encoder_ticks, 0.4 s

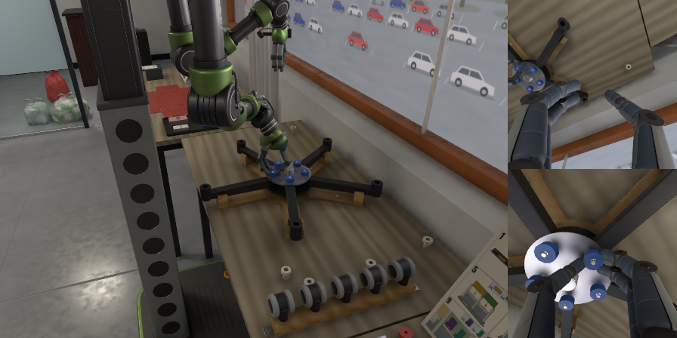R joints -57 -7 82 -40 -83 -76, 308 -1 95, 0 0 -100, -78 63 0, 17, tips 0 -18 145, 12 19 146, -12 13 145. L joints 4 -4 125 -30 -92 -138, 449 299 361, 0 0 -100, 58 81 0, 36, tips 0 27 145, 12 -25 146, -12 -26 146. Torso joints 797. Base. Camera -85 -1026 740, 26 83 -50, 95 -32 -3
1399,1970,2984,1590,1108,1186,17,0,-18,145,12,19,146,-12,13,145,2089,2004,3468,1710,996,476,36,0,27,145,12,-25,146,-12,-26,146,797,0,0,2048

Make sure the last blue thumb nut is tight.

1397,1969,2985,1592,1102,1190,24,0,-22,145,12,23,147,-12,17,145,2089,2005,3468,1710,996,476,36,0,27,145,12,-26,146,-12,-26,146,797,0,0,2048
